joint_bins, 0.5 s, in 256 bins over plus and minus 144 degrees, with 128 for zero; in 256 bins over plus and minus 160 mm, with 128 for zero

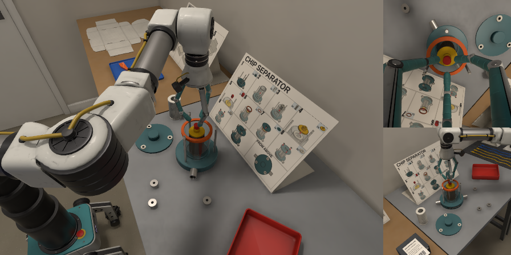R joints 96 35 -85 88 93 -98 -33, 652 -174 191, 0 0 -100, 5 100 0, 33, tips 0 -23 199, 20 11 200, -20 11 199. Torso joints 374. Base. Camera 421 -658 705, 28 64 -72, 91 -41 -1

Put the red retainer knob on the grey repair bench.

127 128 126 129 127 131 128 49 128 128 128 128 128 128 128 128 128 128 128 128 128
